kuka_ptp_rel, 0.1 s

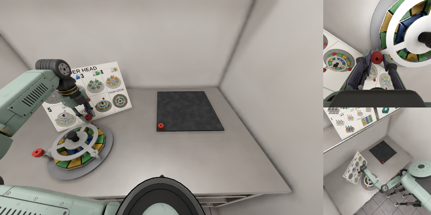R joints -89 104 82 89 76 98 -67, 623 372 100, 0 0 -100, -91 42 0, 30. Torso joints 594. Base. Camera 239 -2 509, 73 -2 -68, -2 -100 0

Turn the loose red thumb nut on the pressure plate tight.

PTP_REL {A1 0.11, A2 -0.58, A3 -0.57, A4 -0.03, A5 0.56, A6 0.54, A7 10.83}
GRIP(0.0)
